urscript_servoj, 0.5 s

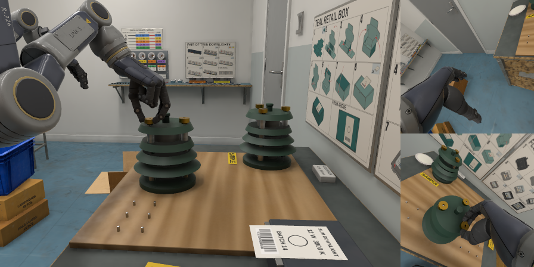R joints 62 22 -89 116 -15 -107 72, 408 -226 189, 0 1 -100, 65 -76 0, 18, tips 15 30 124, 23 63 126, 6 62 125, -11 43 55, -22 42 51. L joints 17 9 1 118 11 -92 -15, 435 274 224, 0 0 -100, -100 0 0, 96, tips 15 12 123, 21 -106 124, 4 -106 125, -13 -107 122, -28 -104 102. Torso joints 692. Base. Camera 1 -786 321, 69 68 -25, 70 -72 0
servoj([1.0856, 0.3781, -1.5494, 2.0311, -0.2577, -1.8704, 1.2582]) # right
rq_move(208) # right
set_thumb([0.015, 0.030, 0.124]) # right
set_index([0.023, 0.063, 0.126]) # right
set_middle([0.006, 0.062, 0.125]) # right
set_ring([-0.011, 0.043, 0.055]) # right
set_little([-0.022, 0.042, 0.051]) # right
servoj([0.2974, 0.1560, 0.0217, 2.0673, 0.1867, -1.6020, -0.2544]) # left
rq_move(0) # left
set_thumb([0.015, 0.012, 0.123]) # left
set_index([0.021, -0.106, 0.124]) # left
set_middle([0.004, -0.106, 0.125]) # left
set_ring([-0.013, -0.107, 0.122]) # left
set_little([-0.028, -0.104, 0.102]) # left
set_torso([0.692])
set_base([0.000, 0.000, 0.0000])

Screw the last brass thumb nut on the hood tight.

servoj([1.1767, 0.4083, -1.6289, 2.0670, -0.2056, -1.8132, 1.1731]) # right
rq_move(191) # right
set_thumb([0.015, 0.026, 0.124]) # right
set_index([0.023, 0.067, 0.126]) # right
set_middle([0.006, 0.066, 0.125]) # right
servoj([0.2974, 0.1535, 0.0216, 2.0666, 0.1868, -1.5990, -0.2548]) # left
set_torso([0.693])
set_base([0.000, 0.000, 0.0001])
